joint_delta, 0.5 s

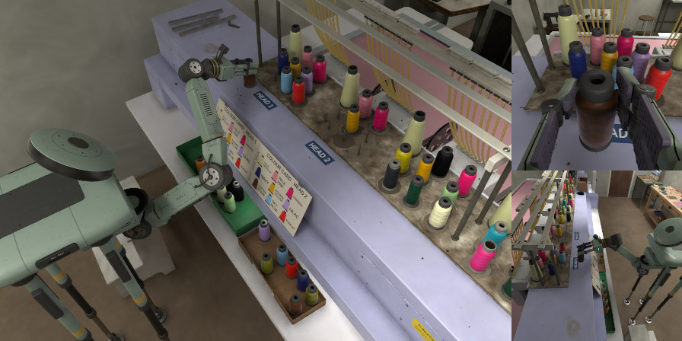R joints 28 115 -46 86 -126 93 47, 823 138 615, 94 5 -33, 6 -100 0, 42. Torso joints 610. Base. Camera 185 -1057 1561, 31 59 -75, 85 -53 -7

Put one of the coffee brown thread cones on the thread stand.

R342506430233398389410478 T499 B500500500
